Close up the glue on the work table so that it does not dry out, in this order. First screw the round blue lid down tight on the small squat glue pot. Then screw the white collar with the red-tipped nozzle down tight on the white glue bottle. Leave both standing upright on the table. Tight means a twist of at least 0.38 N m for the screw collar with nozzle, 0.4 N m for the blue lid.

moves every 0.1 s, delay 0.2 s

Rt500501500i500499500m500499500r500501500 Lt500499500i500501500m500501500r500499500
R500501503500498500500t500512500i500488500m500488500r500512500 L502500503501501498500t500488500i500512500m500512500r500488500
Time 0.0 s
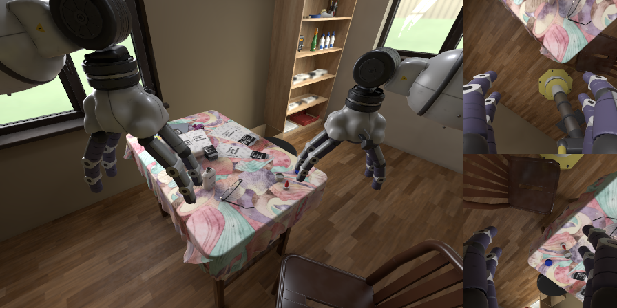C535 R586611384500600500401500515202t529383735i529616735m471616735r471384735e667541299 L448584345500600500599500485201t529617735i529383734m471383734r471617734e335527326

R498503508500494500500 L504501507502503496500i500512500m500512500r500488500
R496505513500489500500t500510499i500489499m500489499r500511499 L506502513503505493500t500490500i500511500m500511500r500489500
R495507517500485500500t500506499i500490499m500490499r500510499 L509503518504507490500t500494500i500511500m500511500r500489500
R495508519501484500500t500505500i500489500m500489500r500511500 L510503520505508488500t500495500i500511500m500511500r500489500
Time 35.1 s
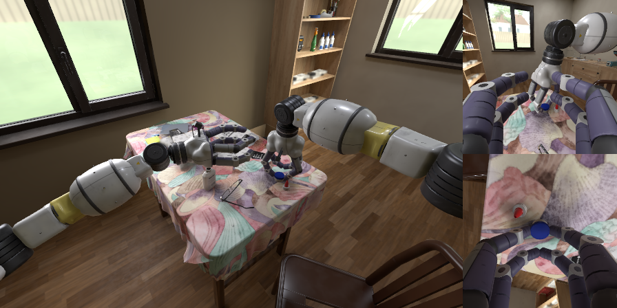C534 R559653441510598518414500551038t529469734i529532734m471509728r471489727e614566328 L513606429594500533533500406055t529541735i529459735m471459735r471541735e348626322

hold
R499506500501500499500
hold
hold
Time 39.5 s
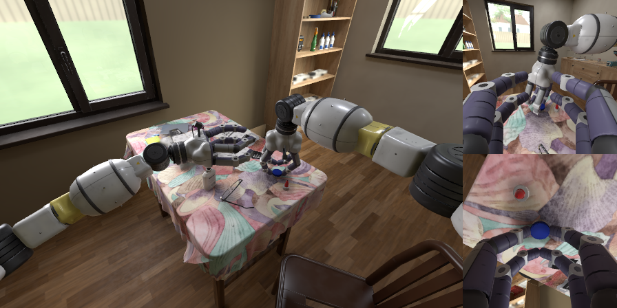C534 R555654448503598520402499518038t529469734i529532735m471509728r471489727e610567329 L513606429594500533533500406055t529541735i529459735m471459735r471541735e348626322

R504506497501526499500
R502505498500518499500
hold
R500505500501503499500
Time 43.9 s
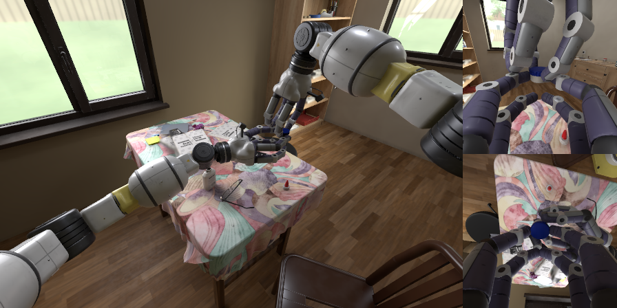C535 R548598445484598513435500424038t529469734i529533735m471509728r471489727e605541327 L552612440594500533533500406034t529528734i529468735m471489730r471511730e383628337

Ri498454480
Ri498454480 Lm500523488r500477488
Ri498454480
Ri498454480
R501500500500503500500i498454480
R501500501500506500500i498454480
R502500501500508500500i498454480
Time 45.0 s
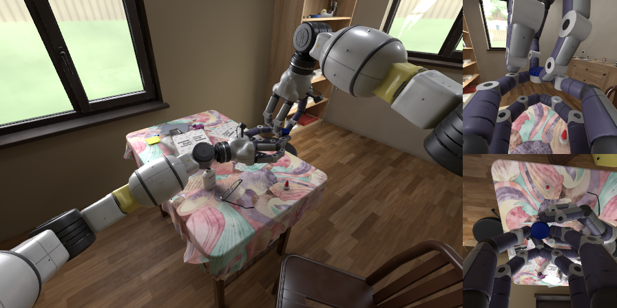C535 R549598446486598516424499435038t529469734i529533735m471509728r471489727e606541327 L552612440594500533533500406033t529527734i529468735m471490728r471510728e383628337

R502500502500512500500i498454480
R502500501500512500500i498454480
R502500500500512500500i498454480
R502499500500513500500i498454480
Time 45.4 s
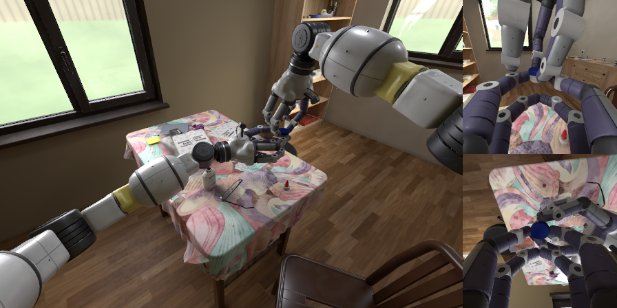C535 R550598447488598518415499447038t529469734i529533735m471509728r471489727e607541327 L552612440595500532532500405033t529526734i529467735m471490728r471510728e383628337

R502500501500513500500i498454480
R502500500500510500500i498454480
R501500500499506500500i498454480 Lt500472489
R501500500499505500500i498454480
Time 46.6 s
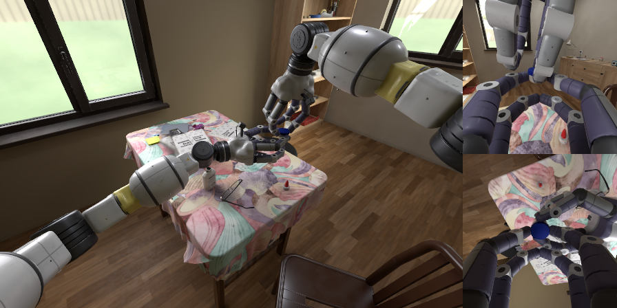C535 R551598447492598519407499463038t528469734i529533735m471509728r471489727e608540327 L552612439595500531531500405033t529525734i529466736m471490728r471510728e384629336

Ri497454480 Lt500503500i500497500m500497500r500503500
Ri497454480 Lt500506500i500496499m500494500r500506500
Rt501532487i497454480 Lt500513500i500492498m500481503r500519503
Ri497454480 Lt500512500i500496498m500479504r500521504
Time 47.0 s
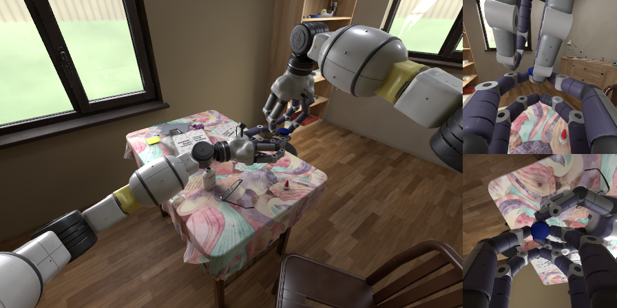C535 R551598447492598520407499464038t529469734i529533735m471509728r471489727e608540327 L552612439595500531531501405041t529529734i529462737m471487729r471513729e384629336

Ri497454480 Lt500505501i500501499m500482504r500518504
Ri497454480 L497500499t500502501i500501500m500487503r500513503
Ri497454480 L486500495
R500502500i497454480 L473501491m500495501r500505501
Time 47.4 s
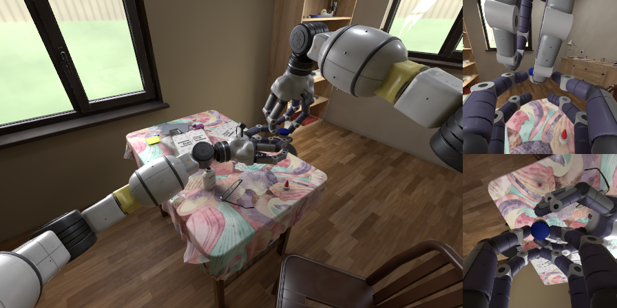C535 R551598447492598520407499465038t530469734i529533735m471509728r471489727e608540327 L551612439595500532532500405054t529539735i529460735m471464733r471536733e383628336

R499511500i497454480 L459500486
R500522500i497454480 L451499483
R501535500i497454480 L448495482
R500542500i497454480 L447492481e454500478
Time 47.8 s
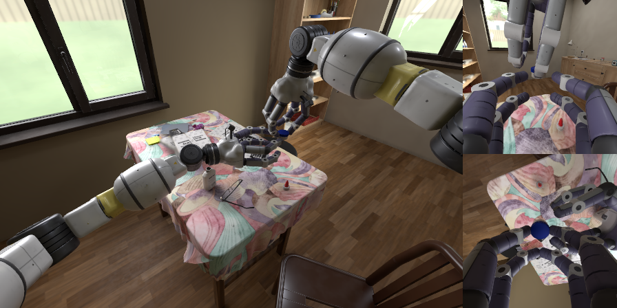C535 R551603447492598520407500465038t530469734i529533735m471509728r471489727e609543327 L536612434594501533533500406055t529540735i529459735m471460734r471540734e367629331

R500545500i497454480 L449489482
R500545500500499500500i497454480 L452488484
R500544500i497454480 L472492490
R501545500i497454480
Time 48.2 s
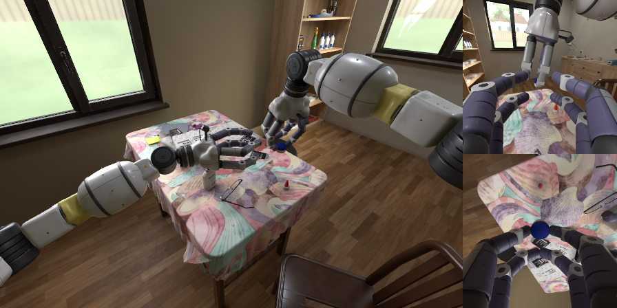C535 R551621447492598520407500464038t530469734i529533735m471509728r471489727e613552327 L514608426594501533533500406055t529540735i529459735m471460734r471540734e347626321

R501545501i497454480
R501545500i497454480 L501500500
R499539500i497454480
R500533500i497454480
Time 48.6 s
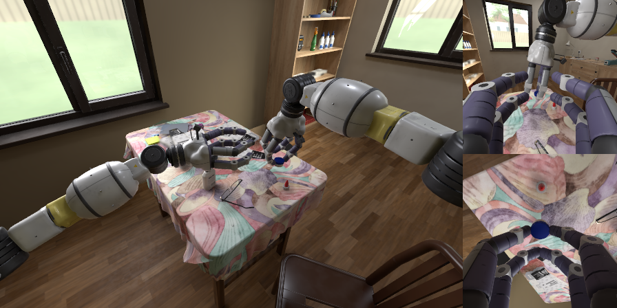C535 R551641447492598519407500464038t530469734i529533735m471509728r471489727e614562328 L512607425595500532532500405055t529540735i529459735m471460734r471540734e346627320

R500526500i497454480
R500519500i497454480
R500511500i497454480
R500506499i497454480
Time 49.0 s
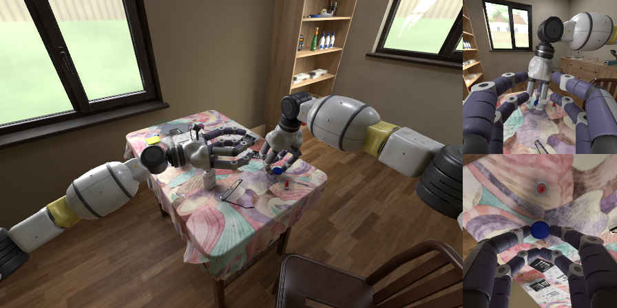C535 R551652448492598520407500464038t530469734i529533735m471509728r471489727e614568328 L512607425595500532532500405055t529540735i529459735m471460734r471540734e346627320

Ri497454480
Rt500523492i498467488m500485493r500515493
Rt500507498i499490497m500495498r500505498
Rt500499500i500501500m500501500r500499500
Rt500497500i500503500m500503500r500497500
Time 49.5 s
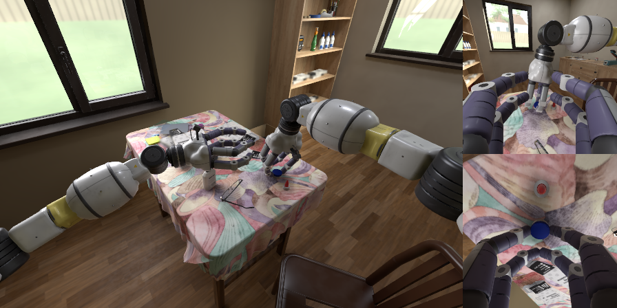C535 R551653447492598520407500464040t530468735i529534735m471510728r471489728e615569328 L512607425595500532532500405055t529540735i529459735m471460734r471540734e346627320

Rt500495500i500504500m500507501r500493501
Rt500488500i500510500m500522504r500479504
Rt500491500m500524505r500478505
Rt500497499i500503499m500520504r500481504
Rt500502500i500498500m500511503r500490503
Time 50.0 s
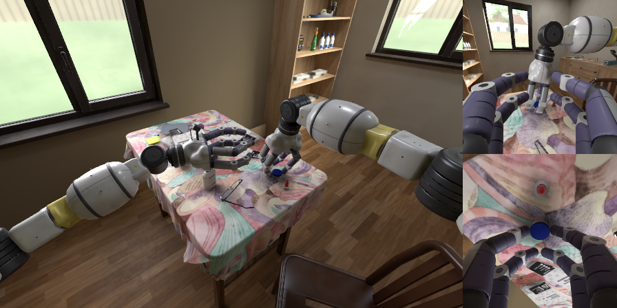C535 R551654447492598520407500464052t530462735i529539735m471518730r471480729e615569327 L512607425595500532532500405055t529540735i529459735m471460734r471540734e346627320

Ri500497500r500494502
Ri500498500m500503501
Rm500502500
hold
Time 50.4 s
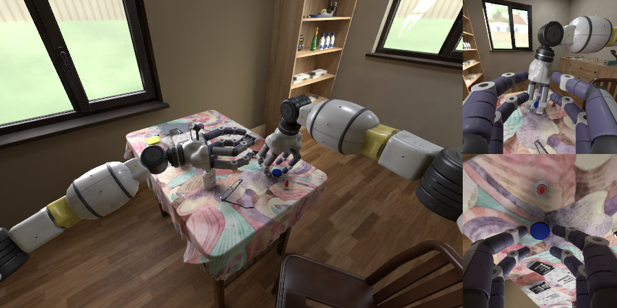C535 R551654447492598520407500464057t530459735i529541735m471540735r471460735e615569327 L512607425595500532532500405055t529540735i529459735m471460734r471540734e346627320

hold
R500497500t499501500i500499500m500499500r500501500 L495500498500499500500
R500494500t499505498i500493498m500493498r500507498 L489500494499498501500
R500490500t500503500i500497500m500497500r500502500 L483500491499496501500
R500489500t500505499i500492498m500493498r500508498 L480501489499495502500
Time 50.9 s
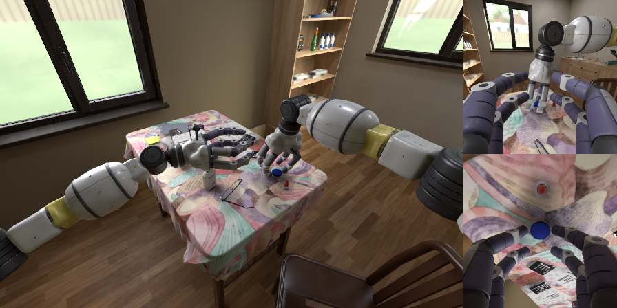C535 R551653447492598520407500464053t529461734i529539734m471539734r471462734e615568327 L510607424594501533533500406055t529540735i529459735m471460734r471540734e343626319

R500489500t500498501i500501501m500502501r500499501 L479504488499496502500
R499489499500496500500t500499501m500502501r500498501 L479505489499496502500
R497488498499482500500 L480507490499496502500
R495488497499469499500 L481506490499496502500
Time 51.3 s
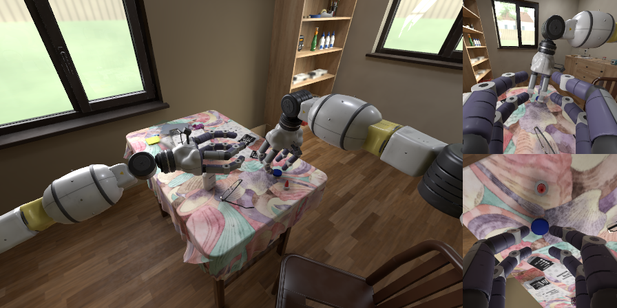C535 R551648447491598520408500462049t529462734i529536734m471537734r471464734e615566327 L501609420591504541541499409055t529540735i529459735m471460734r471540734e330616314

R495489496499466499500 L483507490499497502500
R495490494499466499500 L483507490499497502500
R497491494499471499500 L487506490499498502500
R498493495500477499500 L490504493499498502500
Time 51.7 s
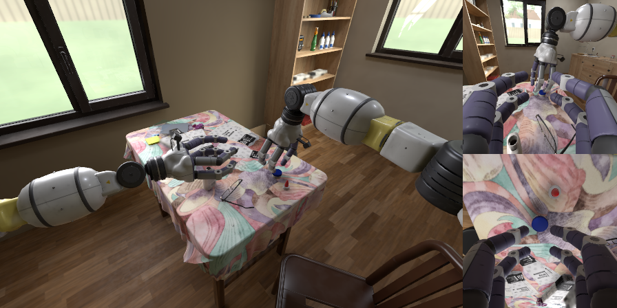C535 R549644445485598514431500427050t529462735i529537735m471538735r471463735e614565328 L493612416589505546546499411055t529540735i529459735m471460734r471540734e322606312

R499495495500481499500 L492503494498499502500
R498495495500482499500 L490504495498498502500
R499494493499478499500 L487505493499498502500
R499492489500470499500 L485507491499497502500
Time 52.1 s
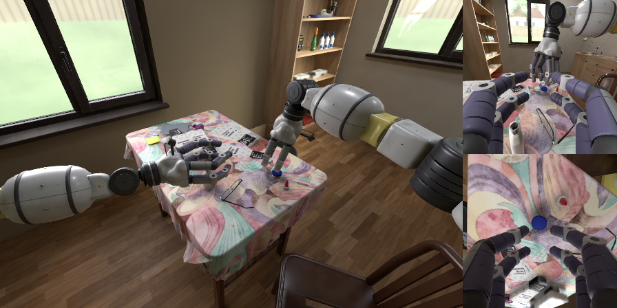C535 R548640442482598507464500407050t529462735i529537735m471538735r471462735e610564329 L488614413586507550550498413055t529540735i529459735m471460734r471540734e315586312

R502492486500464499500 L481508490498496503500
R502492483500461499500 L481508489498495503500
R504493483500461498500 L481509490499495502500
R505494483500462498500 L482510490499496502500
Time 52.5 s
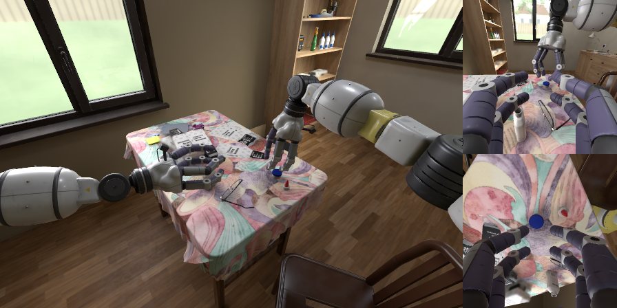C535 R548637437482598499508501400050t529462735i529537735m471538735r471462735e608563329 L481617410583510555555499416055t529540735i529459735m471460734r471540734e312578310

R506495483499462498500 L481510490498496502500
R507495482499462498500 L482508489498496502500
R508496482500462498500 L482510489499496502500
R510497484500462499500 L483509490499496502500
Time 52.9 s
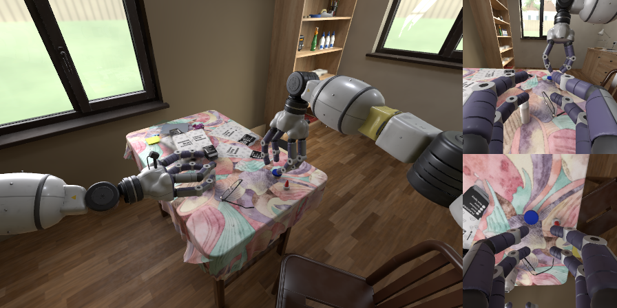C535 R551634428488599490567501426050t529462735i529537735m471538735r471462735e608560329 L471621405578513561562498421055t529540735i529459735m471460734r471540734e306571304

R511497485500461499500 L482510490499495502500
R511497486500462499500 L482510490499495502500
R511498486500462499500 L483511490499495502500
R512499488500462499500 L483512490498495502500
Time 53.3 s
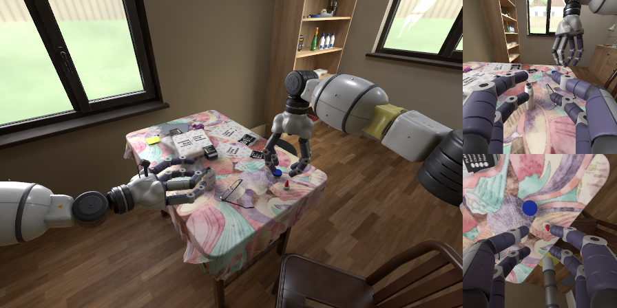C535 R556633421496599487597501476050t529462735i529537735m471538735r471462735e613559328 L463626400573516566567499426055t529540735i529459735m471460734r471540734e302569298

R512500489500462499500 L485514490498496501500
R512501490499462500500 L485515491499495501500
R512504492499462500500 L488518494499495502500
R510508496500462500500 L493519498499495502500
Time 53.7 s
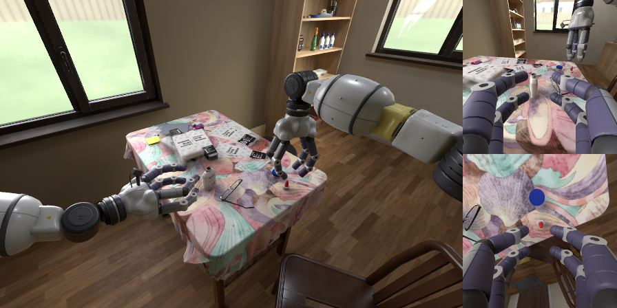C535 R561633417504599489594500534050t529462735i529537735m471538735r471462735e620558326 L456632397568519571573499431055t529540735i529459735m471460734r471540734e299570293

R509510500500463501500 L499520504499496501500e507503512
R507511503500463501500 L504520508499497501500e513504519
R505511505500468501500 L508518511
R503511503500478500500 L509516510
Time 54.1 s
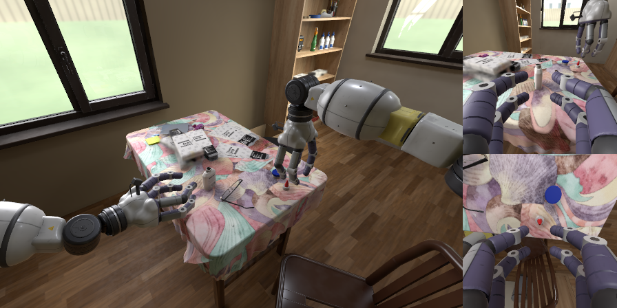C535 R565636416508599493566500575050t529462735i529537735m471538735r471462735e624559325 L454639397563520575576500435055t529540735i529459735m471460734r471540734e301571295

R501508502500488500500 L507512509500499500500
R500507501 L505509506
L503505504
R500501500
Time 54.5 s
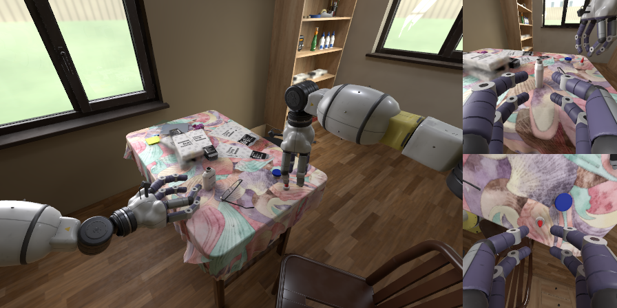C535 R566641417510599495541500591050t529462735i529537735m471538735r471462735e625561325 L457646401562520575577500436055t529540735i529459735m471460734r471540734e306574303

hold
hold
hold
hold
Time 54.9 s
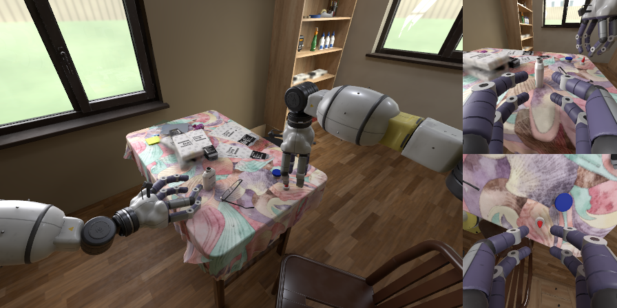C535 R566641418510599495541500591050t529462735i529537735m471538735r471462735e625561325 L458646402562521575577500436055t529540735i529459735m471460734r471540734e307575304

R500512500t500503499i500497499m500497499r500503499 L506503507
R501524500t500507498i500491498m500491498r500509498 L513507515
R501531500t500503499i500496499m500497499r500504499 L520510523
R500528500t500506499i500491498m500491498r500509498 L524511527
R499521499t500498501i500503501m500503501r500497501 L525508530e529502532
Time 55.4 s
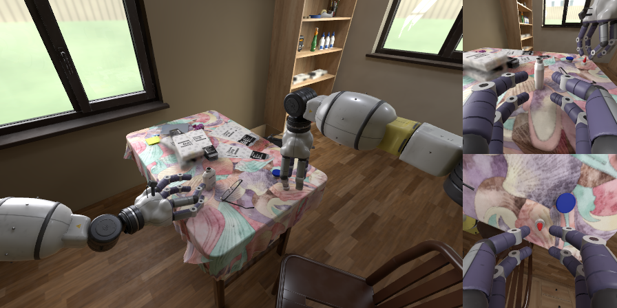C535 R566648417510599495541500591040t529467734i529532733m471533733r471467733e625563325 L461648406562521575577500436055t529540735i529459735m471460734r471540734e309575307

R500514500 L524506530
R501507500m500505502 L519502523
L513500515
L505500508
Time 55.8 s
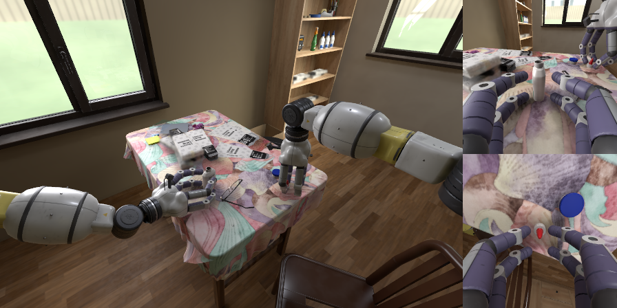C535 R566656417510599495541500591042t529466734i529533734m471534734r471466734e625568325 L473651419563520575577500436055t529540735i529459735m471460734r471540734e322577321

hold
hold
Rt500506500i500495500m500494500r500505500 Lt500494500i500507500m500506500r500494500
Rt500512500i500489500m500488500r500511500 Lt500487500i500513500m500512500r500488500
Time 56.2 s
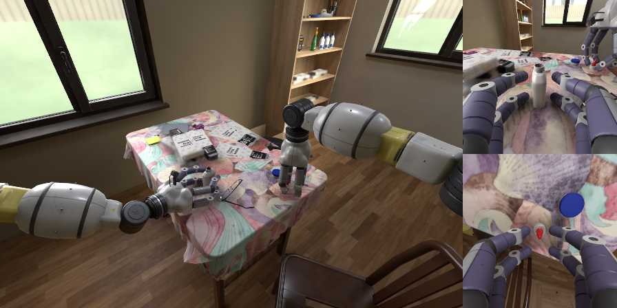C535 R566656417510599495541500591043t529465734i529534734m471535735r471466734e625568325 L474651422562521575577500436055t529540735i529459735m471460734r471540734e324577323

Rt500512500i500489500m500488500r500511500 Lt500487500i500513500m500512500r500488500
Rt500502499i500497499m500496499r500503499 Lt500494500i500506500m500511500r500489500
Rt500510496i500484494m500485494r500514495 Lt500493497i500511496m500510497r500490497
Rt500520491i500470487m500472487r500527488 L501500500t500485494i500523491m500520492r500480492
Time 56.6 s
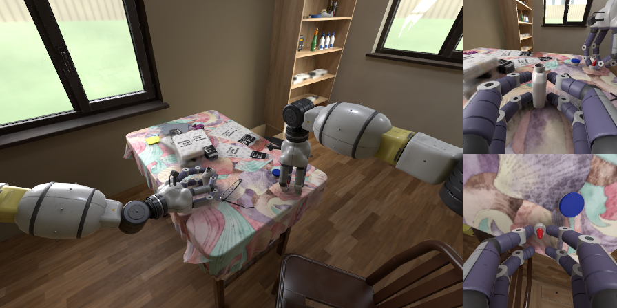C535 R566656417510599495541500591026t529475735i529527735m471524735r471475734e625568325 L474651422562521575577500436031t529528735i529471735m471471735r471529734e324577323

Rt500527488i500462482m500465483r500535483 Lt500479491i500531487m500528487r500472487
Rm500476488r500524488 Lt500479491i500532486m500530487r500470487
Rt500528488i500462483m500477489r500523489 Lt500478491i500533486m500531487r500469487
Rt500527488m500478489 Lt500477491i500534485m500532486r500468486
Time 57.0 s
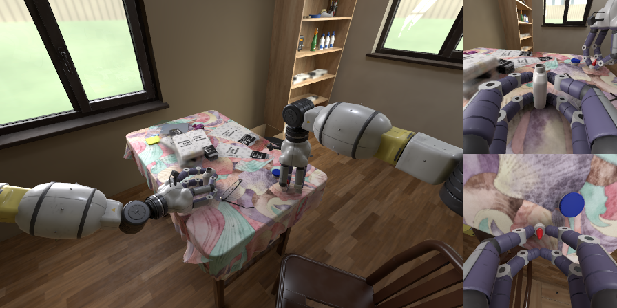C535 R566656417510599495541500591023t529476733i529524733m471509728r471489728e625568324 L474651421562521575577500436025t529525733i529474734m471474733r471525733e324577323

Rt500526489i500463484m500479490r500522490 Lt500477490i500535484m500533485r500467485
R500498500t500527489i500461483m500478489r500523489 Lt500475489i500537483m500535484r500465484
R500488500t500528488i500460482m500476488r500525488 Lt500474489i500538482m500537483r500464483
R498476500 Li500539482r500463483
R491465498
R482461496500498500500 L499500499
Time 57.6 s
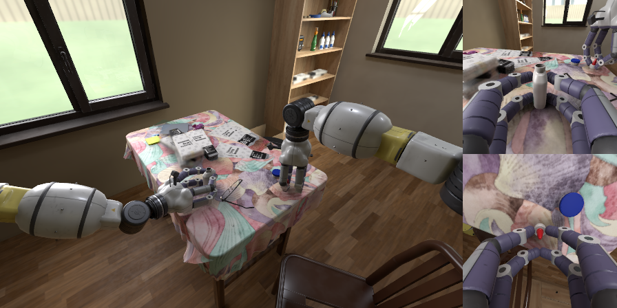C535 R566652417510599496541500591022t529477734i529525734m471509728r471490729e625566324 L474651421562521575577500436025t529525733i529474733m471475733r471525733e324577323

R471466495500492500500 L499498494
R462474494499486500500 L498497488
R455480493499483499500 L497497482
R452484493499483499500 L495498478
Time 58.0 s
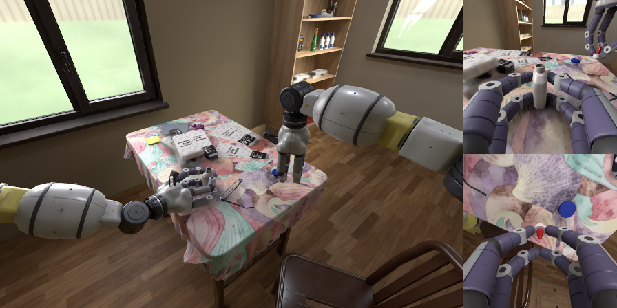C535 R559639416509600497537500593022t529477734i529525734m471509729r471490729e623560325 L474651421562521575577500436025t529525733i529474733m471475733r471525733e324577323

R452487493500483500500 L496498475
R452488493500483500500 L496499475
R452489492500483500500 L496500475
R451490493500484500500 L495501476
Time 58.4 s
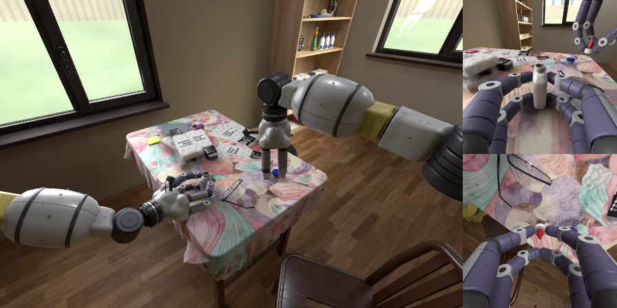C535 R537631413511599499509500600022t529477734i529525734m471509729r471490729e607555329 L472650410562521576577500437025t529525733i529474733m471475733r471525733e319577318

R450491493500483501500 L497501477
R452491493500483500500 L497501481
R452491493500484500500 L498502486e497498497
R449491492500483501500 L499503490e497498498
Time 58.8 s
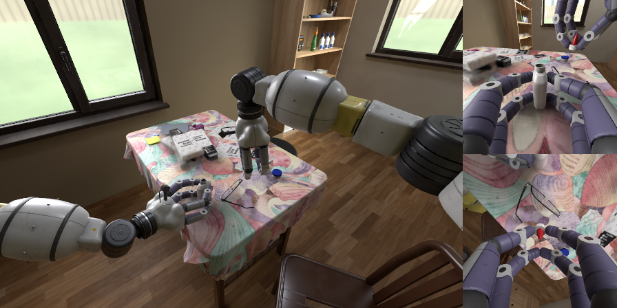C535 R516627410511599501483501599022t529477734i529525734m471509729r471490729e593552330 L470650400562521576577500437025t529525733i529474733m471475733r471525733e316578315

R450492492501484501500 L500502496e499501499
R452493492501484500500
R456494493501485500500
R460496494501487501500
